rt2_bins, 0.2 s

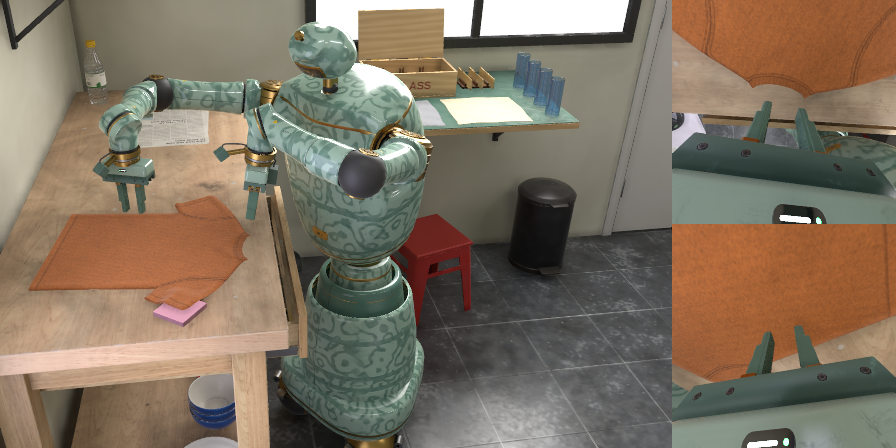R 583 -193 939, -1 1 -100, 59 -81 -1, 30. L 420 58 976, 13 -11 -99, -66 -75 -1, 34. Base. Camera 1245 1217 1737, -60 -63 -49, -73 68 1

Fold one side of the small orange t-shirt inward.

0 132 121 127 128 128 109 187 126 114 125 130 129 128 175 128 128 128
